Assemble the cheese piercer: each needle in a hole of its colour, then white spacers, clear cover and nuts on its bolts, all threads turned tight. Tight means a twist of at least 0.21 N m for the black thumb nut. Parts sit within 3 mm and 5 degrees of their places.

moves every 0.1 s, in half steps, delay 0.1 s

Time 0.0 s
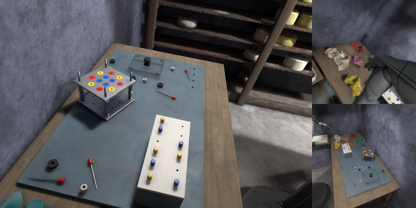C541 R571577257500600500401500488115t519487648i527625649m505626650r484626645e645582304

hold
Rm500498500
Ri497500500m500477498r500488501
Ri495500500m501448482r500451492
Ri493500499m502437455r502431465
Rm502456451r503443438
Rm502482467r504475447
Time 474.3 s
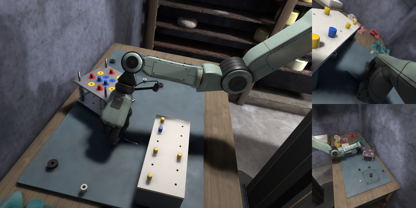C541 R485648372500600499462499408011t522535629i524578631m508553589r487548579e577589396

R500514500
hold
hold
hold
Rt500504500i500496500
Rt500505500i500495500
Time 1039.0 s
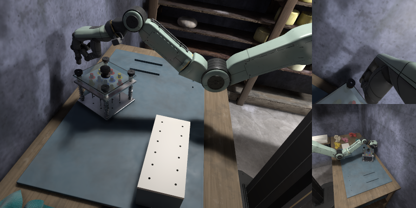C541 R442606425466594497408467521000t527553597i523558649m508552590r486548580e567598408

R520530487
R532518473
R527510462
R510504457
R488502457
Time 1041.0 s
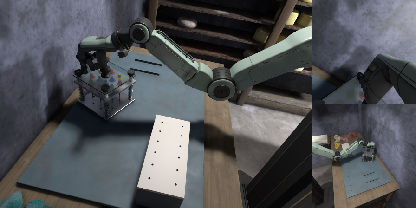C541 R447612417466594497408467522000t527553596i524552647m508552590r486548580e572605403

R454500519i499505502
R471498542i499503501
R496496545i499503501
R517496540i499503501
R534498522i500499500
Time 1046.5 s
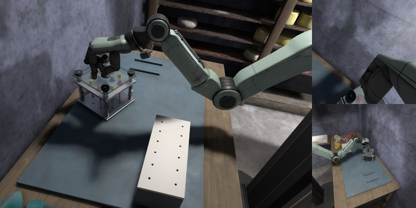C541 R462604400466594492406466505000t527552597i523556648m508552590r486548580e579612400

hold
hold
R500516500
R502532503
R516532511
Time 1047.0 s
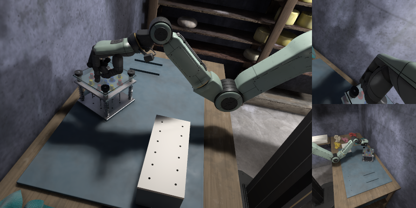C541 R463607400467594491406467505000t527552597i523556648m508552590r486548580e581613399

R530522517
R542510509
R548504494
R540500477i500502501
R526500461
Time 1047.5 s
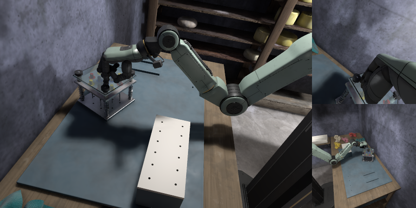C541 R472612402466594491406466505000t527552597i523558649m508552590r486548580e589619400

R501500452i500501500
R477500450
R457500472
R450500497i499507502
R457500522i499504502
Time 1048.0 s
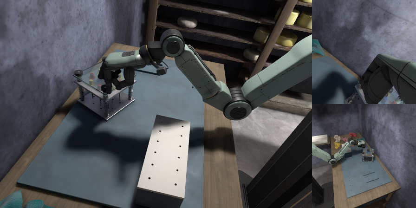C541 R472612392467594491406467504000t527551597i524553647m508552590r486548580e588619396

R470498537i499505502
R494498545i499505501
R516498541i499501500
R532498523
R541500502i500498500
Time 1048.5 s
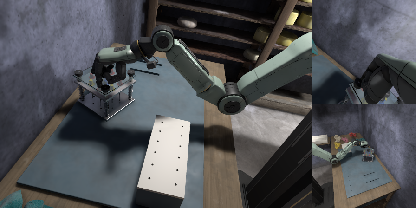C541 R467612401467594491406467505000t527553596i523560649m508552590r486548580e585617400

R538500484i500497499
R530500470i501493498
R511500454i502490497
R486500445i501492498
R463502458
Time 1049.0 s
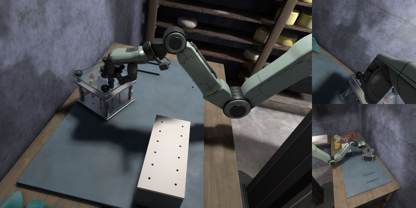C541 R475612399466594491406467506000t527553596i524554648m508552590r486548580e591621398

R451502484i499503501
R453500518
R465498536i500503501
R488498544i500503501
R510498543i499503501
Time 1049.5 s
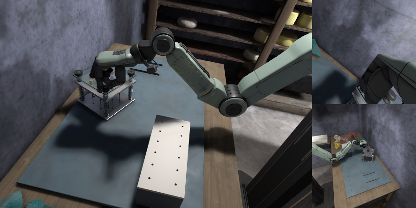C541 R465612395467594491406467504000t527552597i523556648m508552590r486548580e584616397

R530498530
R541500514
R527500502
R509500498i501496499
Ri501495499
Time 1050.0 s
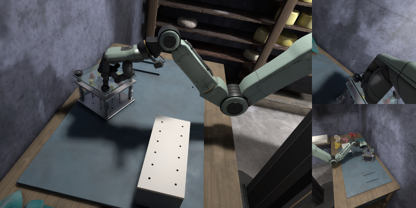C541 R471612402466594491406466505000t527553596i522562650m508552590r486548580e588619400

Ri501495498
R504500495i501495498
R516498485i501492497
R525498474i501494498
R514500459i501494498
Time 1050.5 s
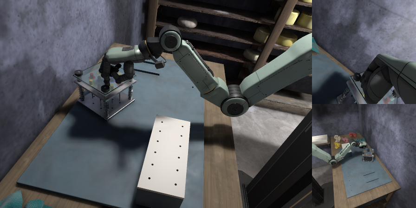C541 R473612402466594492406467505000t527553596i523559649m508552590r486548580e589620400

R495500454i500497499
R472500466
R458500484i500501501
R456498505i499505502
R460498523
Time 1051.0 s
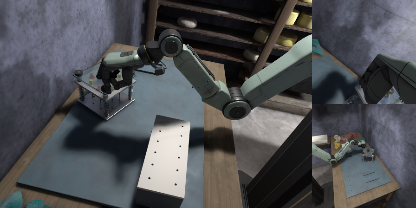C541 R471612393467594491406467504000t527552597i525549645m508552590r486548580e588619396

R476500541i499505502
R496498548i499504501
R520498540i499505501
R538498524
R544500499i499504501
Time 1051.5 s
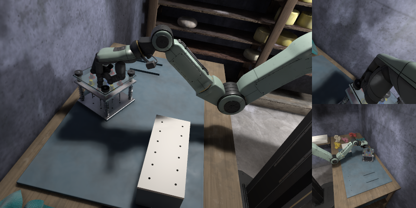C541 R466612401467594491406467505000t527552597i523558649m508552590r486548580e585617400

R539500486i499503501
R524500485
R508500487i500499500
hold
hold
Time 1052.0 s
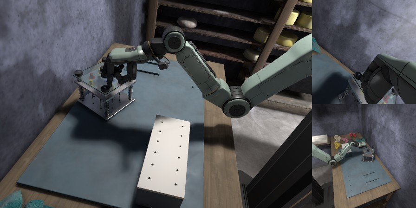C541 R475612401466594492406467505000t527553596i522563650m508552590r486548580e591620399

hold
R501500472i500498499
R500500457i500498499
R484502452i500499500
R464504459i499503501
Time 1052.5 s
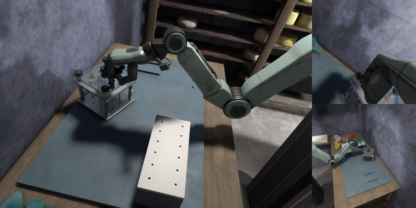C541 R476612398466594491406467505000t527553596i524555648m508552590r486548580e591621398

R456498475i499504502
R462492489i499505502
R478474497
R496462498
R502472499
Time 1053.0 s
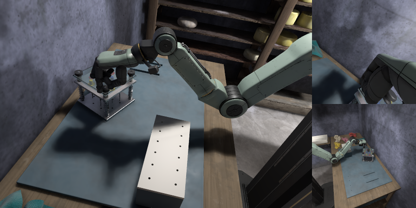C541 R467610391467594491406467505000t527553596i523558649m508552590r486548580e584616395

hold
R499500498
hold
R501498502
R508494514500502500500
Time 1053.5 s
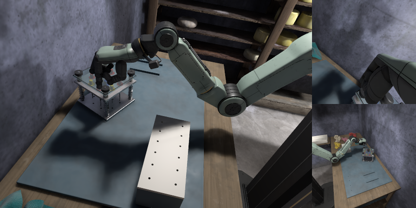C541 R467606391467594491406467505000t527553596i523558649m508552590r486548580e583615395

R516492531500506500500
R524490552500510500500
R532486566500512500500
R538488574500512500500
R542492576499512498500
